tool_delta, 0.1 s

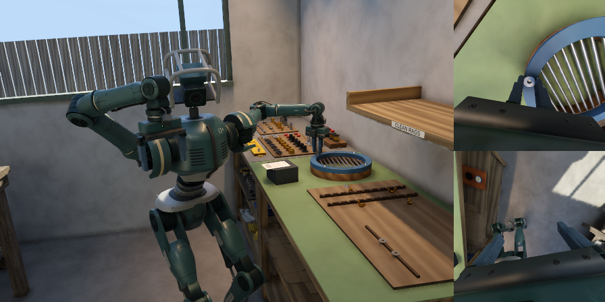R -197 308 980, 0 100 0, -80 0 -60, 110. L 418 542 1749, 0 100 -1, 67 -1 -74, 23. Base. Camera 623, -2 28 96, 100 7 0

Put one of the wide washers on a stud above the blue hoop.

R500500500 L500500501500500500494
